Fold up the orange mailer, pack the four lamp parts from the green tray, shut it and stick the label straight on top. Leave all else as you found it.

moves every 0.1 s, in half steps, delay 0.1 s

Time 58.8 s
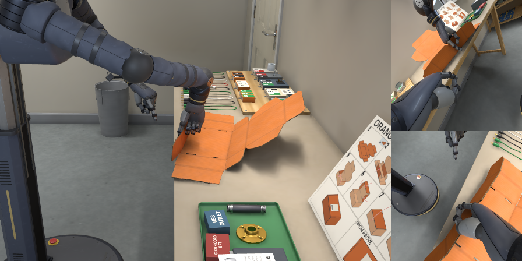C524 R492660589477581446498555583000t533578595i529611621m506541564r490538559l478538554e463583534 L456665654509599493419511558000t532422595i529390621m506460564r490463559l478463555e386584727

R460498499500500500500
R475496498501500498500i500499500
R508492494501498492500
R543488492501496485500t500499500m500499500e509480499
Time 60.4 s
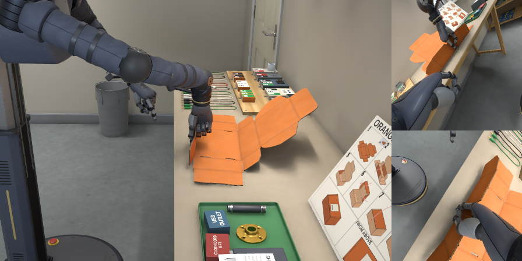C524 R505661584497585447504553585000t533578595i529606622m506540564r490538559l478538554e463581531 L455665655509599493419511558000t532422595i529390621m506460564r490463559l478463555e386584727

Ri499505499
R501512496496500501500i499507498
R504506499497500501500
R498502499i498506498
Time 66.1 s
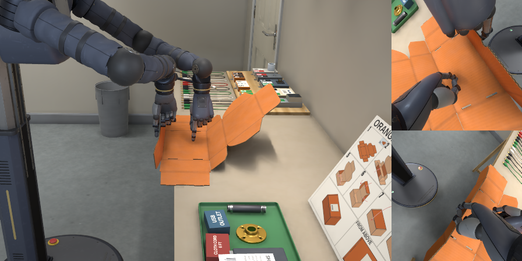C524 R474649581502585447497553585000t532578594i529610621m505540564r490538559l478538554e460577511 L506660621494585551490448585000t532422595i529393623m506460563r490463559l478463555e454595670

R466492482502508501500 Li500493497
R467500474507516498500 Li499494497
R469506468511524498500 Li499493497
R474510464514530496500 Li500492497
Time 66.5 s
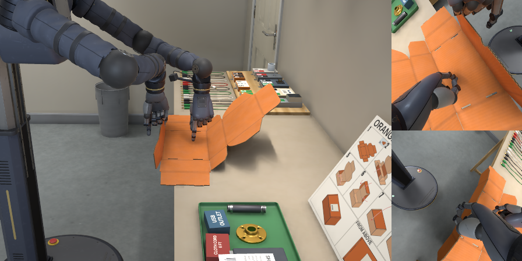C524 R466649576498587451507549587000t532578594i529610621m505540564r490538559l478538554e455577502 L506660621493586551490448585000t532422595i529393622m506460563r490463559l478463555e454595670

R477512462514534496500 Li500492497
R476512464514536496500 Li500491497
R476514466515536494500 Li500491496
R476514466515534494500 Li500490496
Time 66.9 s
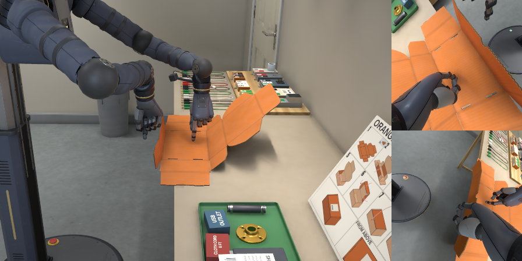C524 R461651569490592461529540587000t532578594i529610621m505540564r490538559l478538554e447579492 L506660621493585552490448585000t532422595i529392622m506460563r490463559l478463555e454595671

R476514466514534496500
R476514466514534496500
R479514468515534494500 Li500490496
R482516466515532493500
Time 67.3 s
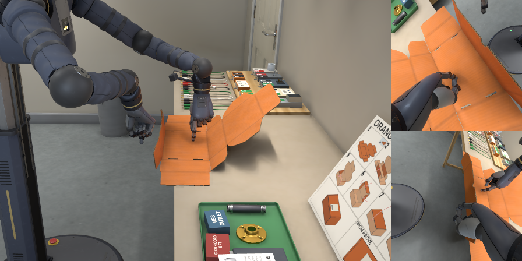C524 R455654562485596476555528579000t532578594i529610621m505540564r490538559l478538554e431581478 L506660621493585552490448585000t532422595i529392622m506460563r490463559l478463555e454595671

R491524459519528488500 Li500489496
R498530451521526482500
R504532446520524477500
R506532447520522477500 Li500489495
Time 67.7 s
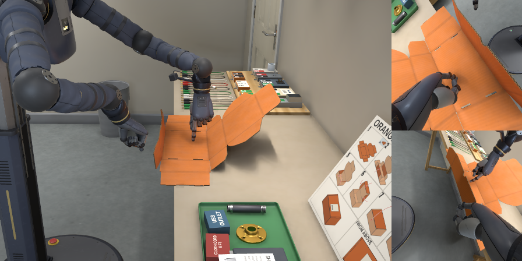C524 R453659554492599491570512570000t532578594i529610621m505540564r490538559l478538554e419580471 L506660621493585552490448585000t532422595i529391622m506460563r490463559l478463555e454595671

R507532449520520477500 Li500490495
R507530456517518481500
R503518473510512489500 Li500488494
R503506491
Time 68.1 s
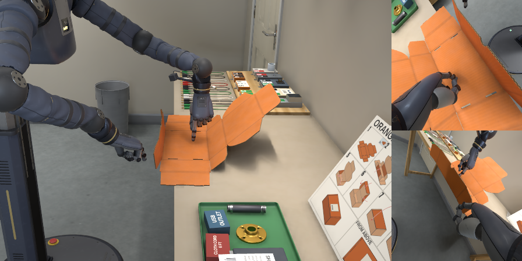C524 R454665544507600506580491559000t532578594i529610621m505540564r490538559l478538554e402578465 L506660621493585552490448585000t532422595i528391622m506460563r490463559l478463555e454595671

Li501488495
hold
hold
hold
R504502499 Li500488494
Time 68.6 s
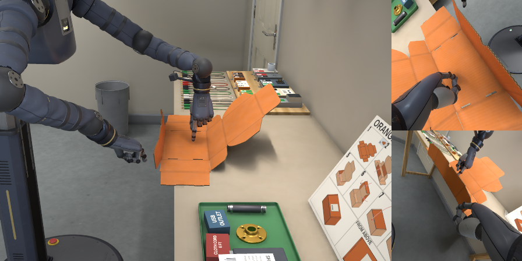C524 R455665544508600506580490559000t532578594i529610621m505540564r490538559l478538554e402578465 L506660621493585552490448585000t532422595i529391622m506460563r490463559l478463555e454595671

R506504500
hold
hold
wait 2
Re490504499
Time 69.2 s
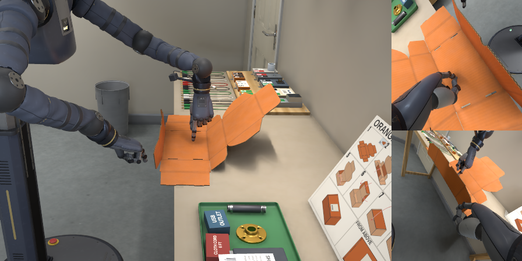C524 R455666544508600506580490559000t532578594i529610621m505540564r490538559l478538554e402578465 L506660621493585552490448585000t532422595i529391621m506460563r490463559l478463555e454595671

Re478512501
Re474516502 Li500488495
Re473518504
Re473516504
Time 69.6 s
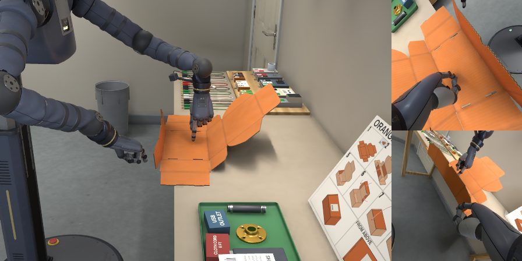C524 R455666544508600505580490559000t532578594i529610621m505540564r490538559l478538554e398581466 L506660621493585552490448585000t532422595i529391621m506460563r490463559l478463555e454595671

Re473518505 Li501489496
Re477514505
Li501488495
Li501487494
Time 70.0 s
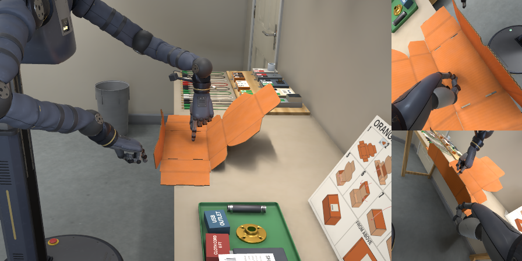C524 R455666544508600506580490559000t532578594i529610621m505540564r490538559l478538554e394584466 L506660621493585552490448585000t532422595i529391622m506460563r490463559l478463555e454595671

hold
hold
R528504497 Li500487494
R553506493 Li500488494
R568504492499492502500 Li500487493
